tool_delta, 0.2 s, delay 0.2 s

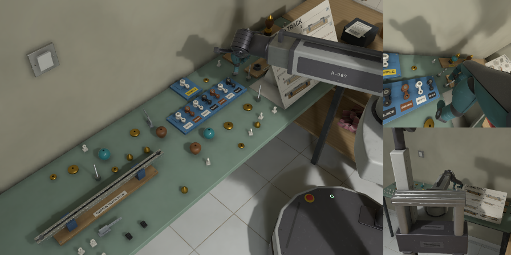R 167 1040 1250, 1 100 0, 10 0 99, 35, tips 15 11 113, 15 85 113, 6 36 86, -8 31 78, -18 32 70. Base. Camera 1203, 0 74 67, 100 0 0

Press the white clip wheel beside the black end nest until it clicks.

R498498501500500500524t503482509i500516506m500500500r500500499l500500501 B500500500
